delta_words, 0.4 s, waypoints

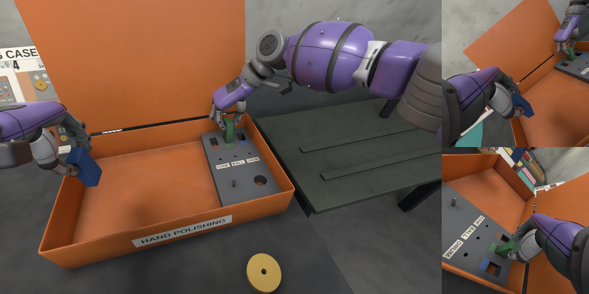R 19 354 465, -1 98 19, -98 3 -21, 15, tips 15 30 125, 25 59 126, 7 60 125, -10 43 56. L -235 241 229, -3 98 21, 11 21 -97, 30, tips 15 -22 125, 24 -67 126, 6 -67 126, -10 -43 56. Base. Head -12 44. Camera 453, 0 69 72, 100 0 0

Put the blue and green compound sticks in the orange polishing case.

R down 8 close 15t504520494i497489495m499493497r500500500 L right 0 close 15t502480496i498512497m499507497r500500500 B500500500 E500500
